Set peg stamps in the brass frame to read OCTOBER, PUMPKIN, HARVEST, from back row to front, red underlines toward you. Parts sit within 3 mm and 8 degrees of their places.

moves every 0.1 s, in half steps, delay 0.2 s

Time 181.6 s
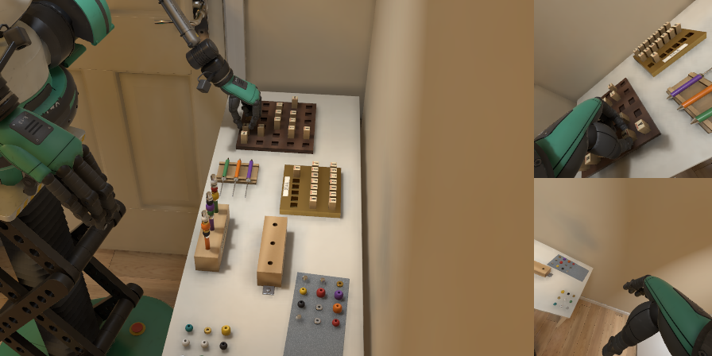C541 R436638398500600500595500469096t515488623i521606624m504606625r487607622l472604602e358645373 L485748584500600500400500508004t515467625i516441626m506457572r490460564l479461558e411640622

L498466499t502484495m500500497r500500497l501500498
L500444500m500500497r500500497l500500498e473466497
L506434487498506499500m500500497r500500497l500500498
L515440465498516499500
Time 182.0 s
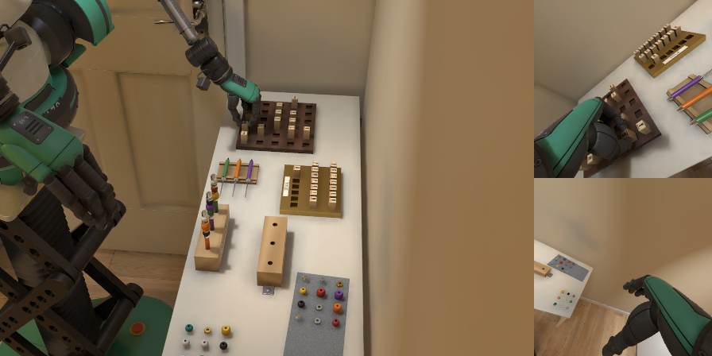C541 R436638398500600500595500469096t515488623i521606624m504606625r487607622l472604602e358645373 L485743584500600500400500508003t515467624i516442625m506456569r490460561l479461555e408636622

L529454438500530500500m500500497r500499498l500499498
L540474414500542500500
L544488407500554500500m500500497r500499498
L541496412500562500500e554542496
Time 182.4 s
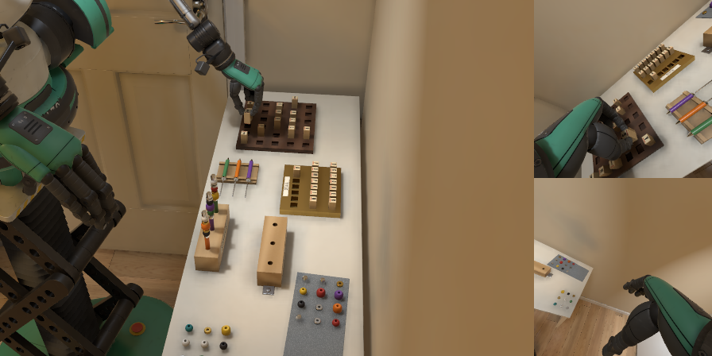C541 R436638398500600500595500469096t515488623i521606624m504606625r487607622l472604602e358645373 L489732575500600500403500523004t515467624i516442625m506456566r491460558l479460552e411633620

L536498424500564500500m500499498r499499499l500499499
L534498431500566500500
L531500437498566499500
L531498437498568499500r500498499
